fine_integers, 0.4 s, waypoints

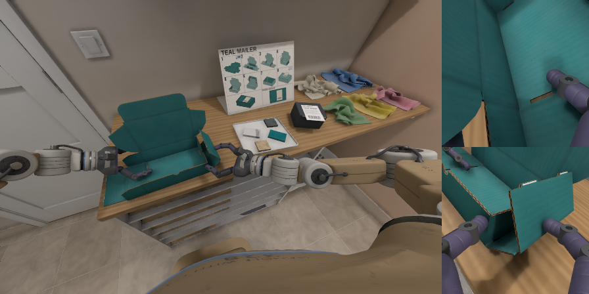R 406 -86 63, 64 70 -32, 76 -61 22, 62, tips 0 -39 146, 0 39 146. L 485 145 36, 19 -83 -52, -87 11 -49, 60, tips 0 43 144, 0 -33 146. Base. Camera 97 -22 482, 63 -18 -76, -28 -96 0
40600,-8552,6254,-19917,-11638,-15872,6186,0,-3918,14637,0,3928,14640,48499,14543,3575,13798,-20452,12895,5954,0,4273,14415,0,-3341,14631,0,0,0

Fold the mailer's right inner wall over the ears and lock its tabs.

40605,-8615,5872,-20901,-10878,-14984,7967,0,-4996,14527,0,4672,14639,48148,14568,2433,13812,-20614,12854,7968,0,6565,14319,0,-3122,14659,1,4,-3
